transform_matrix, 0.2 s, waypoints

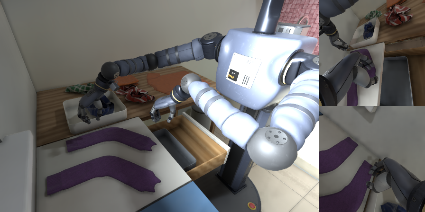R 676 -258 235, 0 0 -100, 100 1 0, 24, tips 15 27 124, 21 66 125, 4 67 125, -13 67 121, -27 69 110. L 406 -116 235, 0 0 -100, -55 83 0, 31, tips 15 -24 124, 21 -70 125, 4 -70 125, -12 -71 122, -27 -73 109. Base. Camera 745 401 677, -44 -73 -52, -86 51 2
right matrix: -0.008 1.000 0.002 0.676 1.000 0.007 0.004 -0.258 0.004 0.002 -1.000 0.235; gripper: 0.024; thumb: 0.015 0.027 0.124; index: 0.021 0.066 0.125; middle: 0.004 0.067 0.125; ring: -0.013 0.067 0.121; little: -0.027 0.069 0.110
left matrix: -0.835 -0.551 -0.002 0.406 -0.551 0.835 -0.003 -0.116 0.003 -0.001 -1.000 0.235; gripper: 0.031; thumb: 0.015 -0.024 0.124; index: 0.021 -0.070 0.125; middle: 0.004 -0.070 0.125; ring: -0.012 -0.071 0.122; little: -0.027 -0.073 0.109
base: 0.000 0.000 0.000

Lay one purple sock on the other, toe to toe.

right matrix: -0.007 1.000 0.003 0.676 1.000 0.007 0.003 -0.258 0.003 0.003 -1.000 0.235; thumb: 0.015 0.028 0.124; index: 0.021 0.067 0.125; ring: -0.013 0.068 0.121
left matrix: -0.835 -0.551 -0.001 0.406 -0.551 0.835 -0.003 -0.115 0.002 -0.002 -1.000 0.235; thumb: 0.015 -0.023 0.124; index: 0.021 -0.071 0.125
base: 0.047 0.000 0.001
